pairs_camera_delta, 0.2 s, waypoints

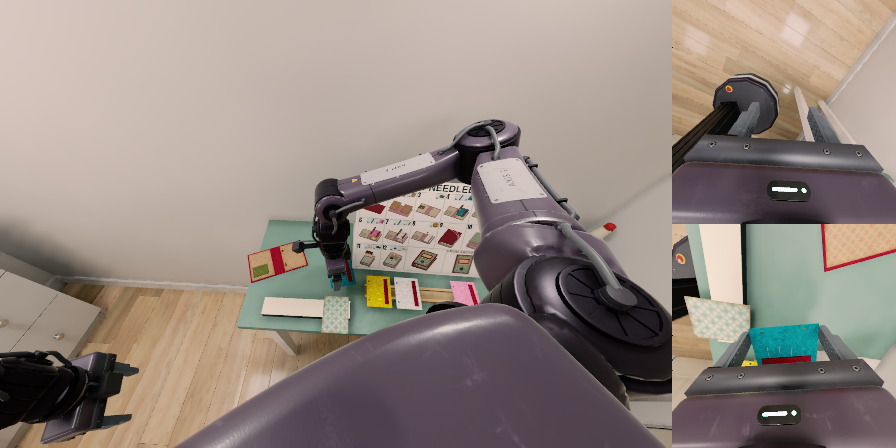R -8 140 669, 0 62 78, -18 -77 61, 97. L -422 342 450, 0 62 79, -34 -74 58, 70. Base. Head -29 52. Camera 1485, 0 -62 -79

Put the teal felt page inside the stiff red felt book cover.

R: position x=-52 y=-21 z=+16 rotation rx=+0.5 ry=-2.0 rz=-2.3 grip=-6 | L: position x=+0 y=+0 z=+0 rotation rx=+0.0 ry=+0.0 rz=+0.0 | base forward=+0 left=+0 turn_left=+0.0 | head pan=+0.1 tilt=+0.0
